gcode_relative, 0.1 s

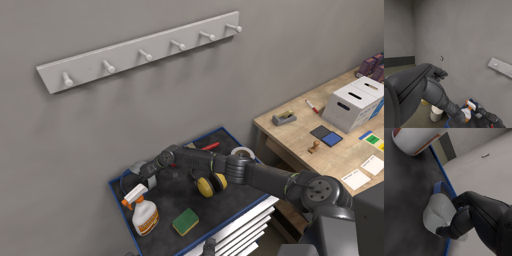R 666 -433 49, 27 -31 -91, 76 65 0, 38, tips 14 11 104, 17 62 105, 3 61 105, -11 60 103, -23 60 92. L 366 43 664, 35 -73 -59, -91 -42 -2, 81, tips 13 10 103, 18 -89 104, 3 -90 105, -11 -90 102, -24 -88 86. Camera 310 134 977, 18 -69 -70, -97 -22 -3

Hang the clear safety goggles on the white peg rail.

T1 G91 G1 X0.0 Y0.0 Z0.0 A0.0 B0.0 C0.0 S23.7
T1 M100 (little) -0.1 -1.1 0.0
